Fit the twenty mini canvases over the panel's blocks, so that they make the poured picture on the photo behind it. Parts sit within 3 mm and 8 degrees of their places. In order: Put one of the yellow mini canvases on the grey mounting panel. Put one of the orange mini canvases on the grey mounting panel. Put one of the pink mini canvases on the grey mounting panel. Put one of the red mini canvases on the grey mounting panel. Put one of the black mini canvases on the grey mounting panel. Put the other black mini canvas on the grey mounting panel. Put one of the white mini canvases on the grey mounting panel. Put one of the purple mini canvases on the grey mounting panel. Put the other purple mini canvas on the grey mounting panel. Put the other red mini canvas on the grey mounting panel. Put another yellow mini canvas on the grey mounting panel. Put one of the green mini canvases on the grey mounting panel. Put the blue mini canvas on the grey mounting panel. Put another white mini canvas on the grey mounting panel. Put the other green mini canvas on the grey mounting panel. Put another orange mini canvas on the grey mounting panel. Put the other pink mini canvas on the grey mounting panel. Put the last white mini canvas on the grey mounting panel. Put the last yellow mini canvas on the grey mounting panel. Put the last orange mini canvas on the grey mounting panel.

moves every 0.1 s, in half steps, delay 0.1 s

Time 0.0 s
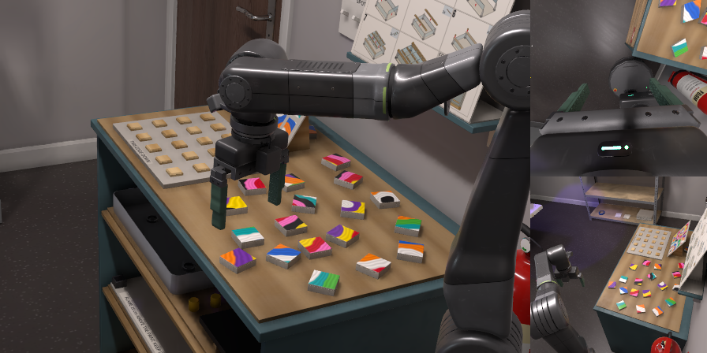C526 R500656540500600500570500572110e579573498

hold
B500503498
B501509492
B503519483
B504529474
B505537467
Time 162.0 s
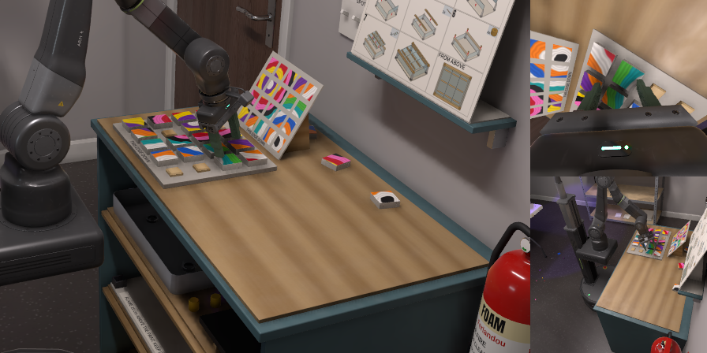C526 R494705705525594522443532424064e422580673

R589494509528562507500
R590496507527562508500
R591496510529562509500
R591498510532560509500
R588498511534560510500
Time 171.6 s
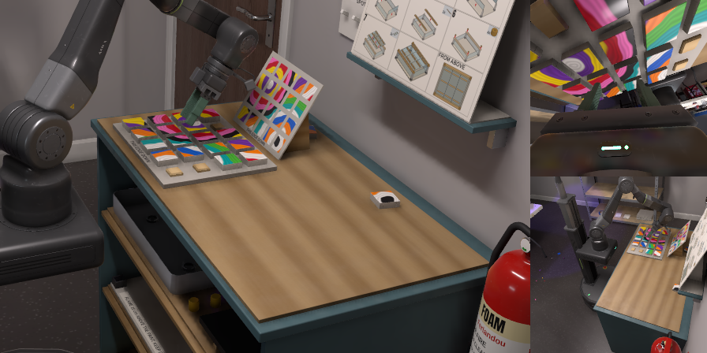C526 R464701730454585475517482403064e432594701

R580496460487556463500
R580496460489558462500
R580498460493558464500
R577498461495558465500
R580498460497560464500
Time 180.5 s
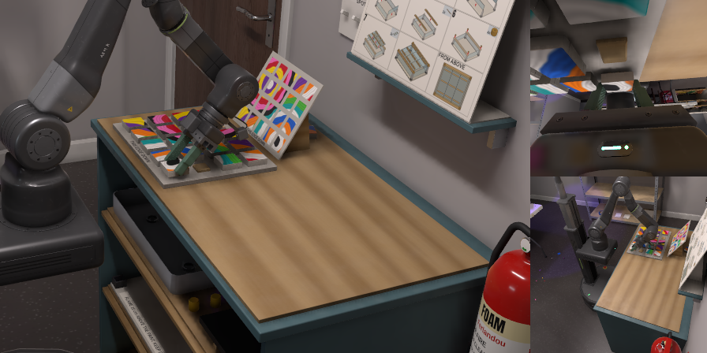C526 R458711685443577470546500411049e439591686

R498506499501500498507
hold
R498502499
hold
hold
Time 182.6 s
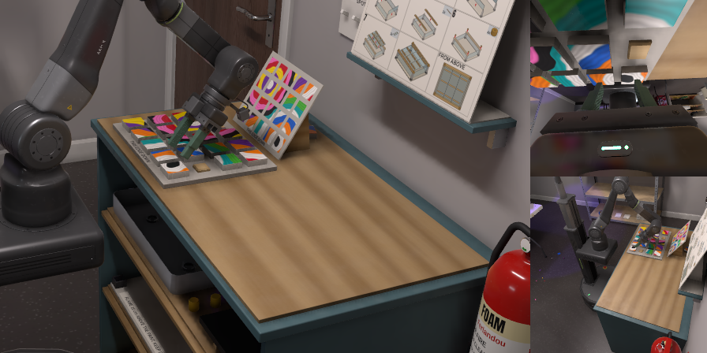C526 R461705698448580469553501415062e434590690

R516498619509478491500
R516498619511480492500
R516498619511480492500
R517498620509480491500
R519498621510480490500
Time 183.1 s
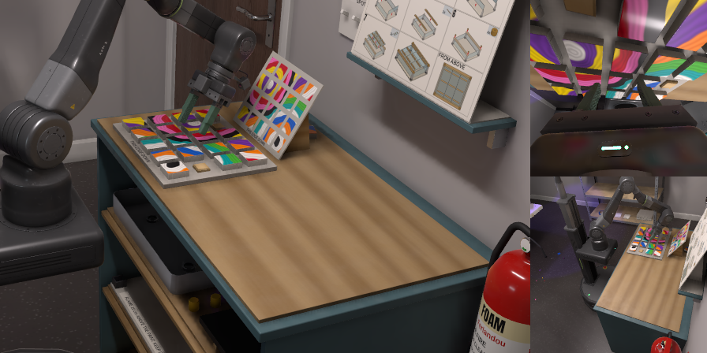C526 R466705732461586466570504429066e432597706

R520498619512480491500
R521496617515478490500
R523494618517474491500
R524494617517468491500
R532502610516460493500
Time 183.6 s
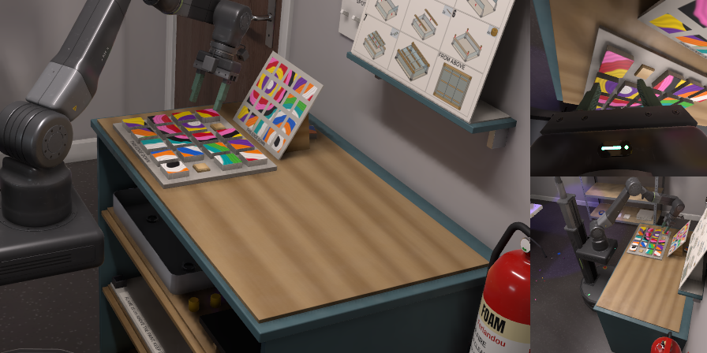C526 R472704765476592469584504446066e431608721

R542508597512452495500
R559516567505444496500
R573520537497442494500
R583522512491454488500
R585522495486468483500
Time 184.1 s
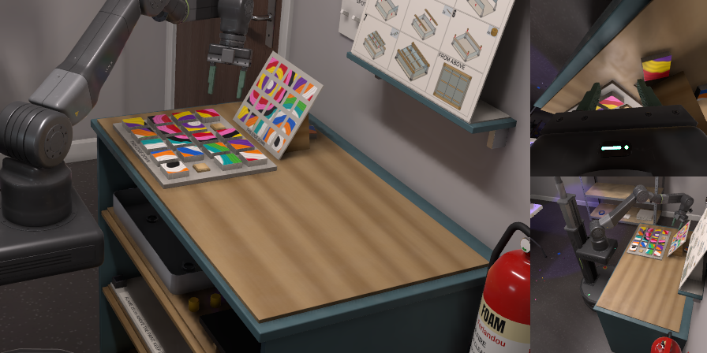C526 R485707788495595468599502490066e433628736

R572522483489482491500
R551522478493492501500
R528512483496496503500
hold
hold
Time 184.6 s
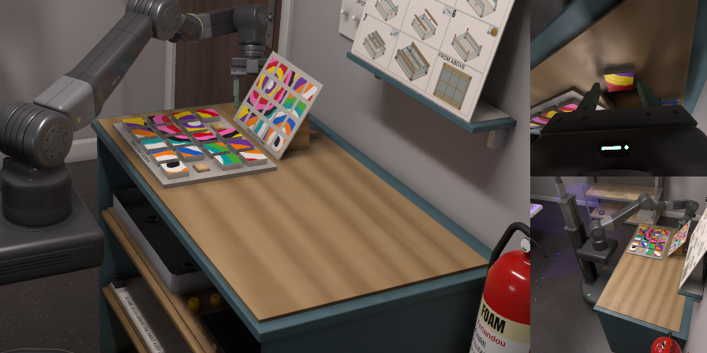C526 R501713786505592460600497507066e440641740

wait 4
R500498496
hold
hold
hold
R501500498
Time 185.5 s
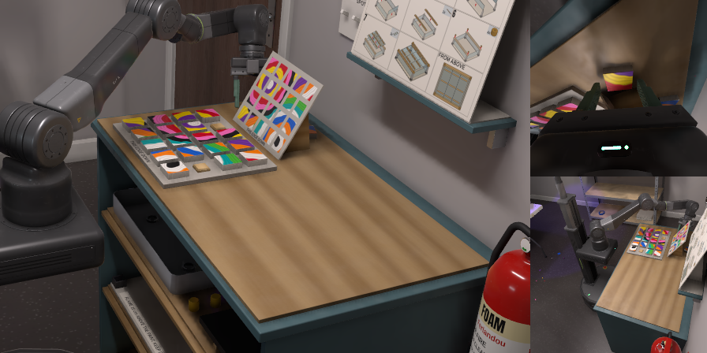C526 R502713786506592460600497507066e440641739

R501502498
R501504498
R499506497501500503500
R499508497
R500506496501500503500
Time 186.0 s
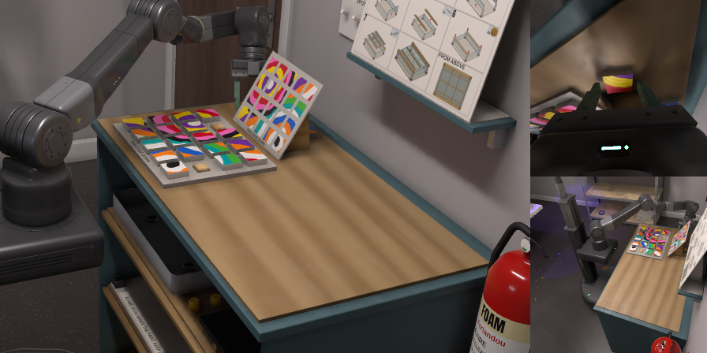C526 R502715786504592460600498507066e441642740

R499504497
R499504497502500501474
R499502497
hold
R499498497
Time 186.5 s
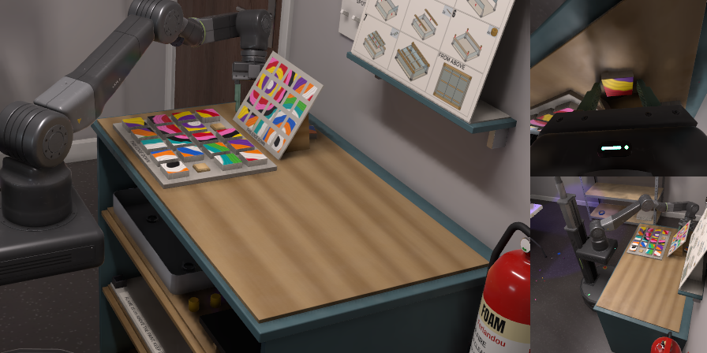C526 R502716785503592461600499507054e441643740

hold
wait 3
R493486508507494499500
R486474517516488500500
R475470520523478504500
R465474517527466508500
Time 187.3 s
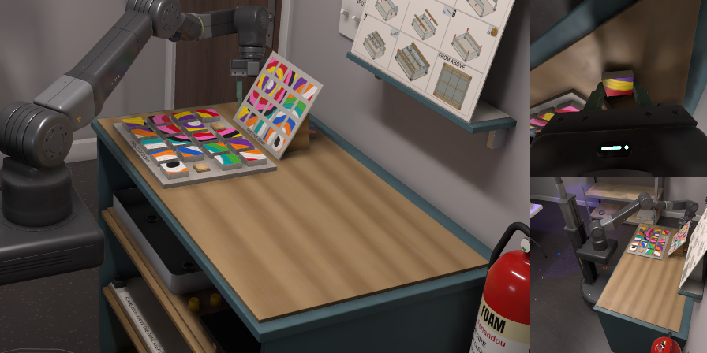C526 R501714788505594466599499512049e439637738

R457478503527452513500
R451480489523444513500
R452480480520440509500
R456482473518438505500
R463486463513436501500
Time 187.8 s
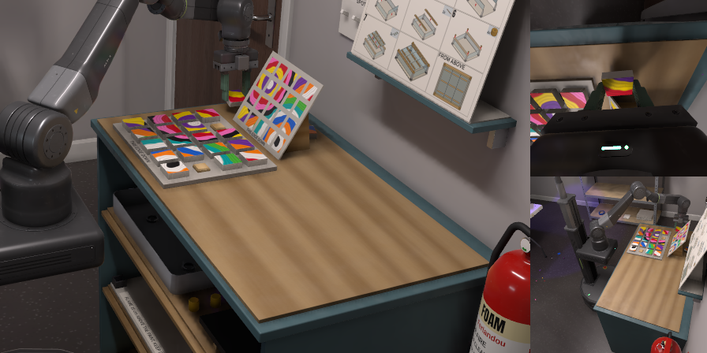C526 R489708788505599491584501555049e431615727

R471488458509436496500
R476490452506436490500
R485492446504436484500
R493492439502436480500
R500494436498436476500
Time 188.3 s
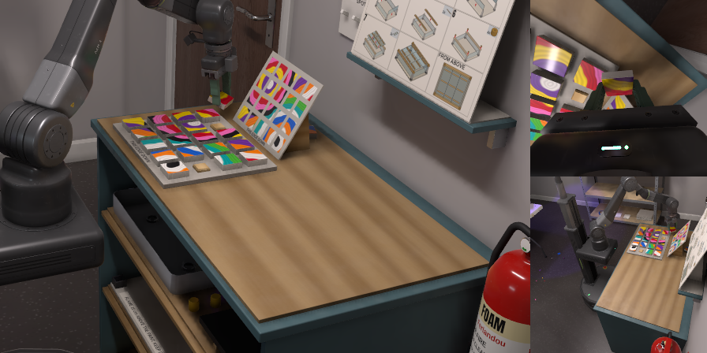C526 R481705775514599506530490595049e422596711

R502498435496436475500
R501500436494438474500
R501500441495446476500
R501500450495452481500
R502500460493462484500
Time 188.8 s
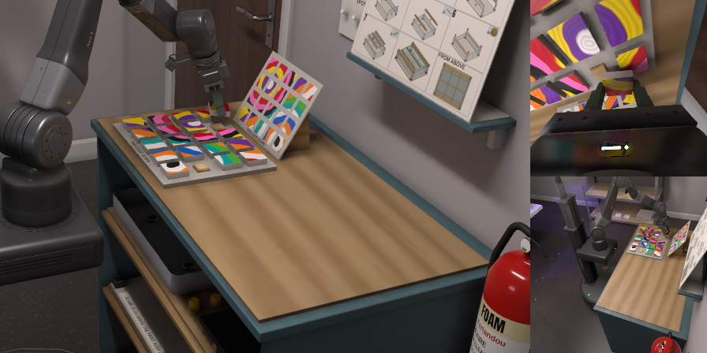C526 R482705759530594514476494597049e418589701

R500500468495472488500
R499498481499484493500
R499498493499494497500
hold
hold
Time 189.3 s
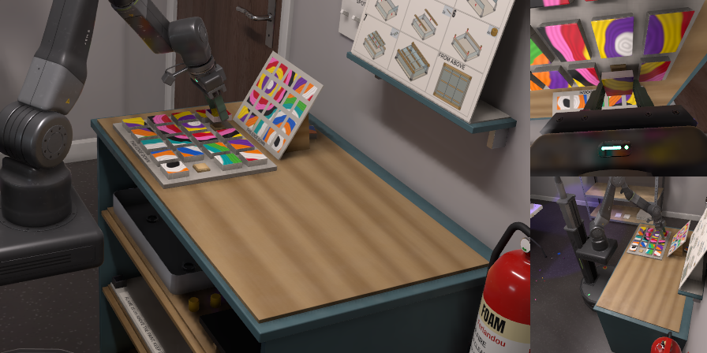C526 R482706753535592518454500589049e416586696

R500512500
R501526503502502501500
R502528501
R499522497
R499516497
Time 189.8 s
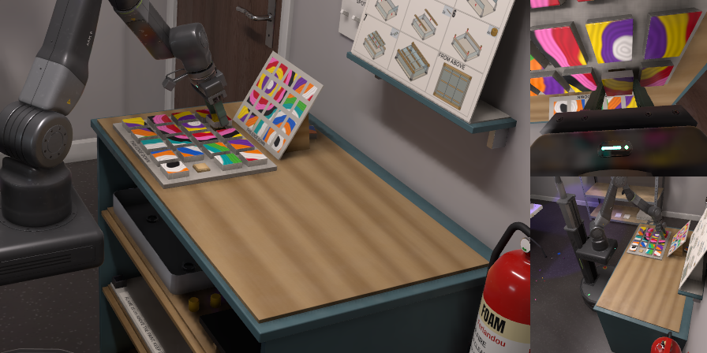C526 R482710753535592518455500589049e418588699

R498512499501500498510
R501508498501500498507
R501502498
hold
hold
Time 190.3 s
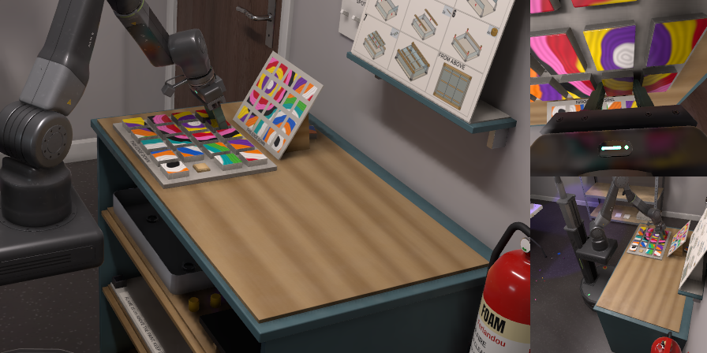C526 R482713753535592518454500589049e420589701

hold
hold
hold
R498476499
R499456502500504500500
R503460523501516503500
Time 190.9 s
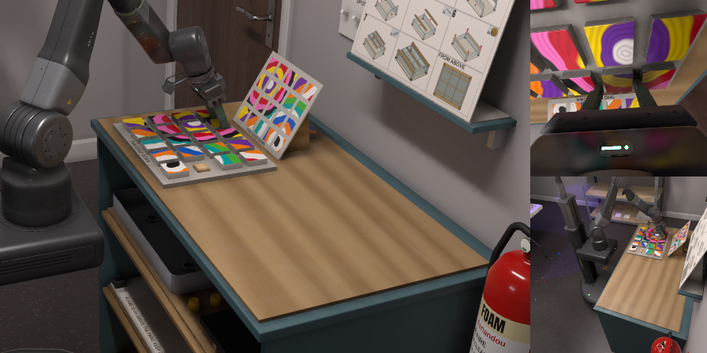C526 R482710754535592518455500589056e419589700

R507480550503528506540
R511494575504542509540
R515500588504552509540
R515502591504552509540
R518502586505550507540
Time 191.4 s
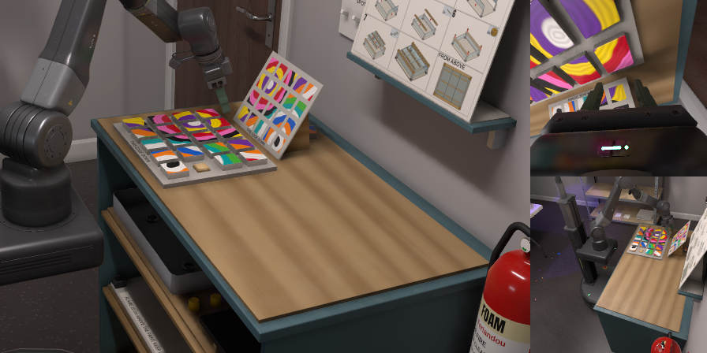C526 R485707772533594508490495599060e419593709

R522504583504548505539
R528504577503544502500
R533506567502536501500
R538506556499526497500
R547508547496514495500
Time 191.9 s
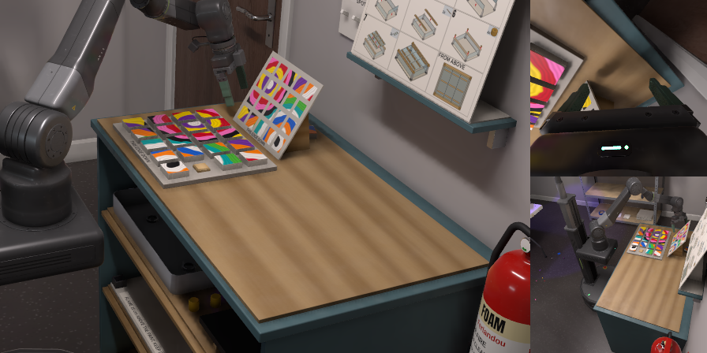C526 R494709794532595496532494594110e427614729

R558510540493506496500
R571514529491498495500
R581514520490492494500
R585512509492488498500
R583512499496488503500
